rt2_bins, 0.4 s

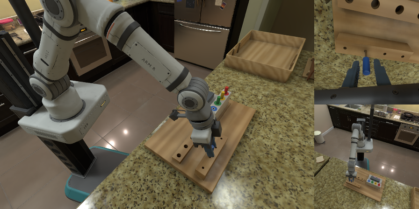R 721 -78 116, 35 -6 -93, 11 99 -2, 28. Camera 665 -398 601, -25 68 -69, 96 29 -7

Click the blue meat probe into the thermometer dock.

0 128 128 128 128 128 128 255
